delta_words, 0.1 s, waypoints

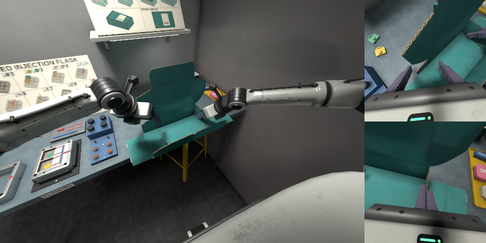R 97 432 491, -36 77 53, 82 -1 57, 2. L -151 380 393, 12 86 50, 99 -5 -15, 92. Base. Head -22 44. Camera 1253, 0 69 72, 100 0 0

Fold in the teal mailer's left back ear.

R right 4 down 11 tipnear 1 tipright 2 close 2 L right 2 down 15 away 7 tipaway 0 B500500500 E502497
